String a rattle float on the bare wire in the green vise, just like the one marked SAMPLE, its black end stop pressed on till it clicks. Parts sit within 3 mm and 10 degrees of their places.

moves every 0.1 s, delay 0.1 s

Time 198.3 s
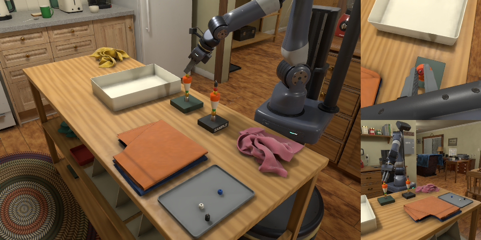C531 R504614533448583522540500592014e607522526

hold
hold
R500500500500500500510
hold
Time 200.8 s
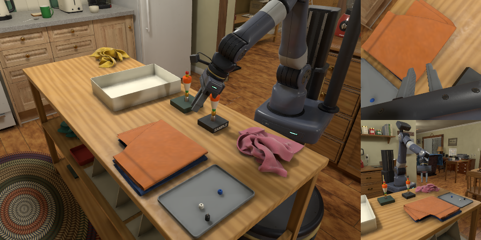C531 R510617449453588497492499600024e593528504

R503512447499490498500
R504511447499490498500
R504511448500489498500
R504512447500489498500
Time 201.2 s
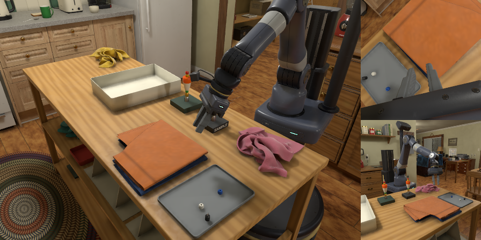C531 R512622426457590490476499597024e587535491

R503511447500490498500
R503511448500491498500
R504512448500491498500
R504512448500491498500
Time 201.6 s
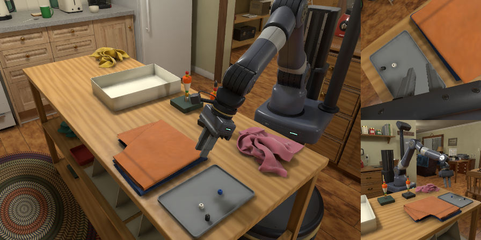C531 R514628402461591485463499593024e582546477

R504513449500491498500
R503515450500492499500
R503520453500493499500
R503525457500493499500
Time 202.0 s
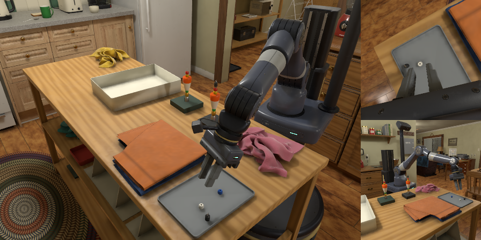C531 R516635380466592482452499588024e578563462

R503527470499495499500
R501525486499497500500
R500516497
R500506500
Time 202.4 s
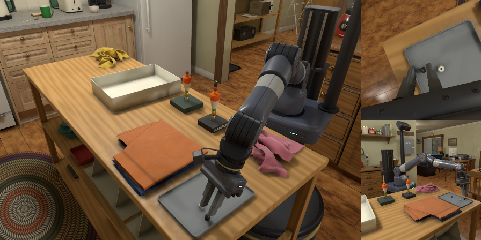C531 R517646372467592480447500585024e576574456

hold
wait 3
R500498502
hold
R500498502
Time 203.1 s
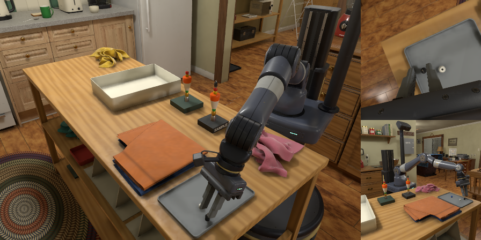C531 R517646372467592480447500585024e576574456

hold
hold
R500499501500500500494
hold
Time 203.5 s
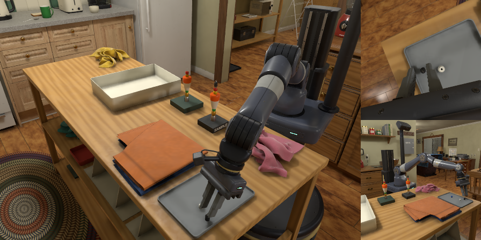C531 R517645372467592480447500585020e576574456

hold
R500505502
R500514502
R500517502
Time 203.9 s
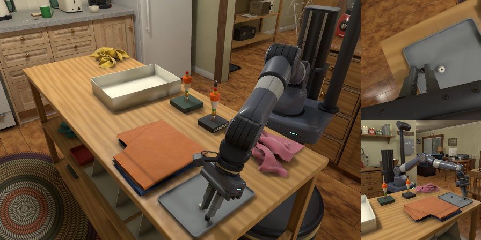C531 R517648372467592480447500585018e576575456

R500514502
R500507501
R500502501
hold
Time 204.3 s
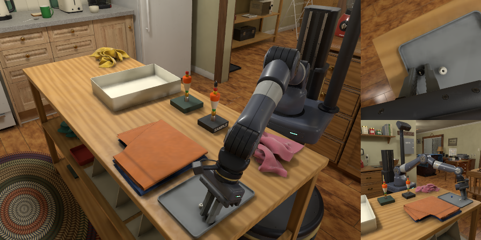C531 R517653372467592480447500585018e576576455

hold
R500499501500500500482
hold
hold
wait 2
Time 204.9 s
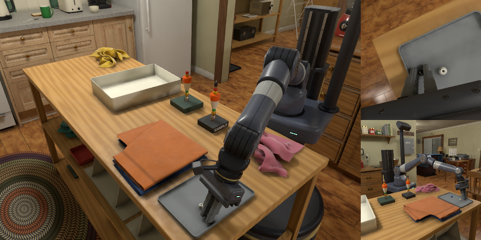C531 R517653372467592480447500585012e576576455

R500491501
R500478502
R500467512500502500500
R499462524500505500500
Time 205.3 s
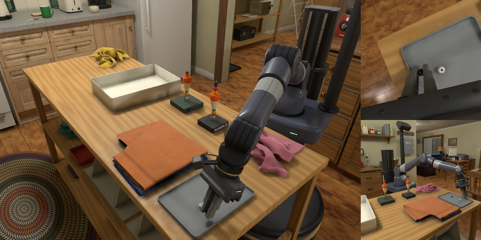C531 R517645374467592480448500586012e577571457

R497465537500507500500
R497472546500508500500
R497480550500508499500
R497484552500509499500
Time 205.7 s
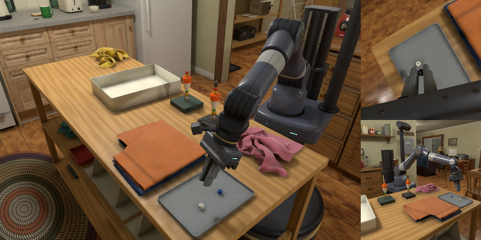C531 R515633392465592484458500591012e579554470

R498486553501510500500
R498485553501510500500
R497485553500511500500
R497485553500511500500
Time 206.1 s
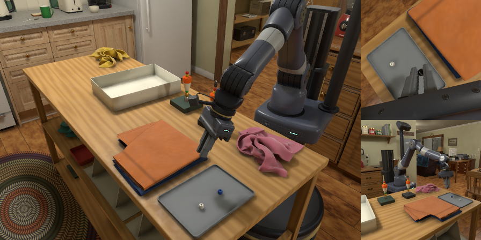C531 R513627415463592489472501596012e583541483

R498486554501511500500
R497486553501511500500
R497486553501512500500
R498486552500512500500
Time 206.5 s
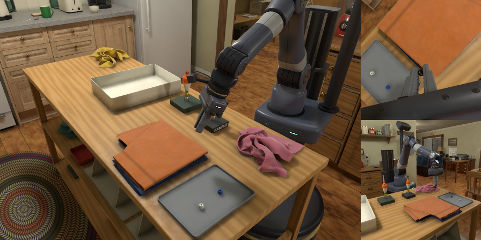C531 R512621438462592496489500599012e588532496

R498486552500512500500
R497485553501512500500
R497486553501512500500
R498486552500511500500
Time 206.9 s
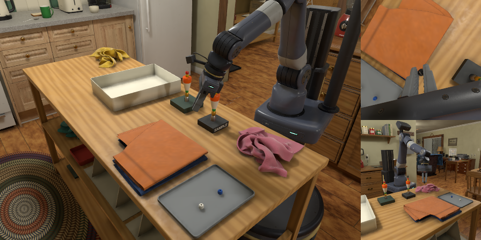C531 R510615461461592503507500600012e593527508

R498486553500511500500
R498486553501511499500
R498486552501511499500
R497486552500511500500
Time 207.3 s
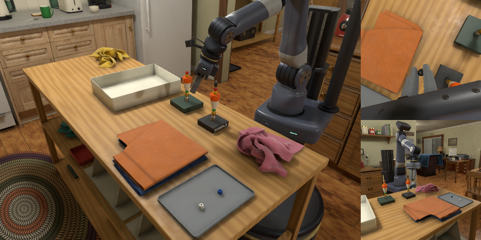C531 R509609484463593509523500597012e599524517

R497487552500510500500
R498488552501510500500
R498490553501510500500
R498494553501509500500
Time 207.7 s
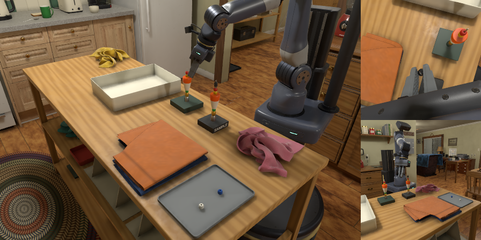C531 R508604507465593514538500593012e604523523

R497498552501508500500
R497502550501507500500
R498504542500505500500
R499504532
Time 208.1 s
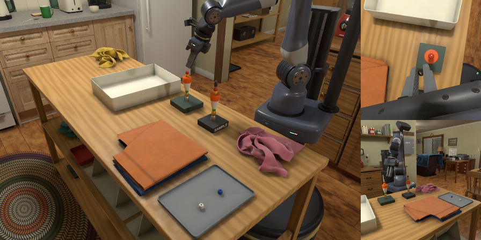C531 R507604528467593518547500588012e605522526

R499503518
R499501507
hold
hold
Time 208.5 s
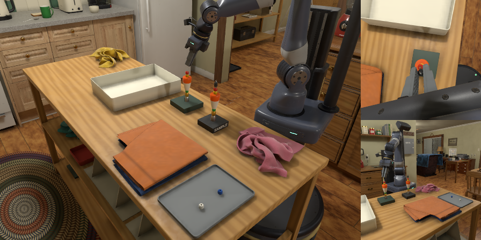C531 R506605533467593518548500588012e605522527

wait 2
R501500499
R501501498
R500501499
hold
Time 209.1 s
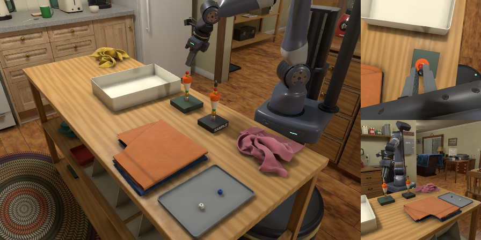C531 R506605532467593518548500588012e605522527

hold
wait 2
R498501501
R496502502
R495502502
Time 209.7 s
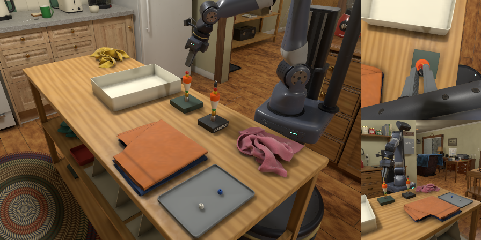C531 R505606533467593518548500588012e604523527

R496503501
R498504500
R499505500
R500505500
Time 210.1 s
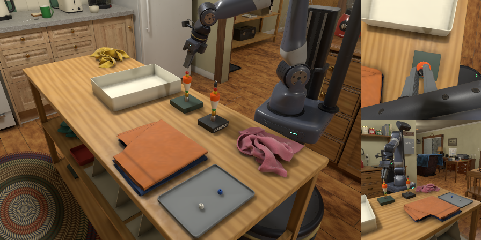C531 R504607533467593518548500588012e602523527

R501505500
hold
hold
hold
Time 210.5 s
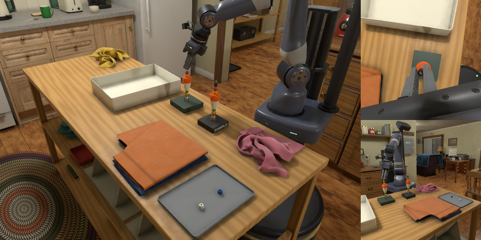C531 R504609533467593518548500588012e602523527

R500503500
R500506500
R500507500
R500509500500500500500
R500510500
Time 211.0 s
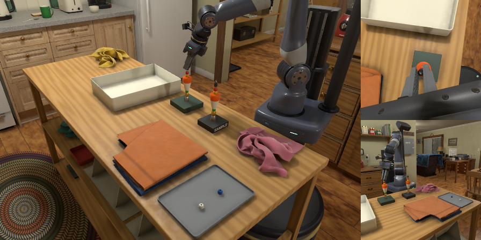C531 R504610533466592518548500588012e602523527

R501508500
R501504500
R501501500
R501498500
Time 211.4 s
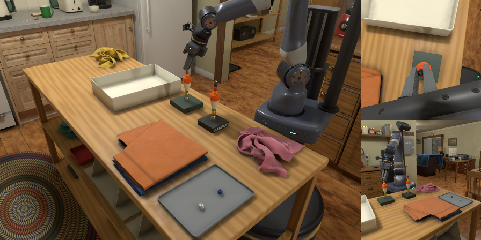C531 R504610533465592518547500588012e602523527

R501496500
hold
hold
R501499500
hold
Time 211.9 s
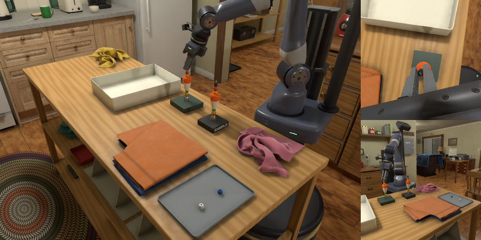C531 R504610533466592518548500588012e602523527

hold
hold
R500500500
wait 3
R500500500500500500538
hold
hold
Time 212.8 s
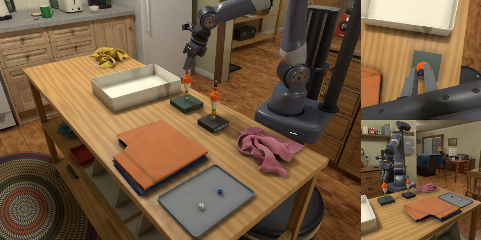C531 R504610533466592518548500588023e601523527

hold
hold
hold
hold
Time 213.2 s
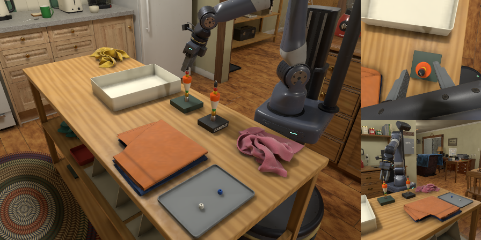C531 R504610533466592518548500588050e601523527

hold
R501496500
R501483500
R500470500
R501460500
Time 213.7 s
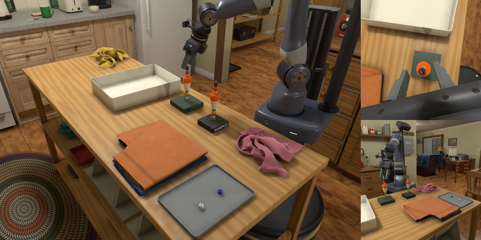C531 R504603533466592518547500588050e604523527

R504458501
R514459501
R526466501
R534477502
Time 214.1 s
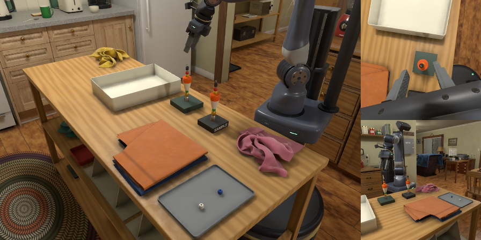C531 R510586533466592518547500588050e614522527

R536486502
R530491502
R521495501
R511498501
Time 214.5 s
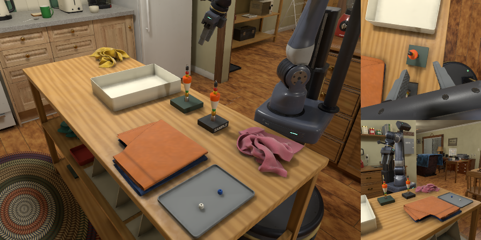C531 R523582534466592518548501588050e627522528

hold
hold
hold
hold
